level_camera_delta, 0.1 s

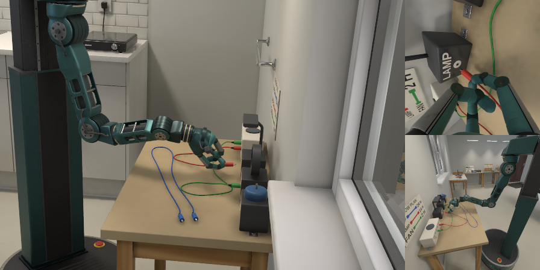R 105 681 1668, 68 71 18, -73 61 32, 16, tips 0 29 105, 6 3 148, -11 6 152. Base. Camera 1487, 2 33 94, 100 -5 0

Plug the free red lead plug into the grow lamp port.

R505500500500499506485t500500500i491494493m508495496 B500500500
